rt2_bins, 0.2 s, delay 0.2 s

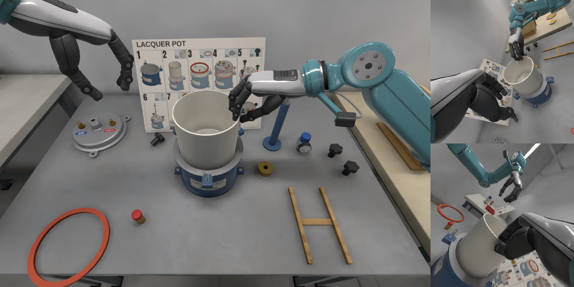R 492 -55 998, 7 47 -88, 16 87 47, 0, tips 15 39 123, 20 54 125, 4 56 125. L 460 177 1093, 0 0 -100, -66 75 0, 30, tips 15 -24 124, 21 -69 125, 4 -70 125. Base. Head 0 50. Camera 175 0 1284, 64 0 -77, 0 -100 0

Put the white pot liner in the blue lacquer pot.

0 128 128 106 128 128 128 255 128 128 128 128 128 128 128 128 128 128 128 128 128 128 128 175 128 128 128 128 128 128 128 128 128 128 128 128 128 128
